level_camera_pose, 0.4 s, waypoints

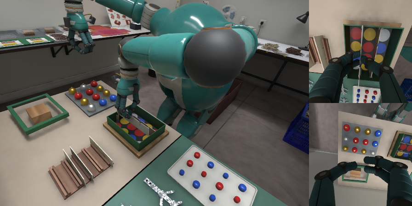R -278 239 655, 0 100 0, 87 0 -50, 13, tips 0 -15 130, 12 15 130, -12 15 130. L -62 388 469, -1 100 -9, 67 7 74, 0, tips 0 7 145, 12 -7 146, -12 -7 147. Base. Camera 478, 6 58 82, 100 -10 0
R430560414500600500587500450013t500500500i500500500m500500500 L485597367499600491567507574000t500500500i500500500m500500500 B500500500

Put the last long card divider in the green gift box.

L485603367494600496567507574000t500490496i500508497m500507497
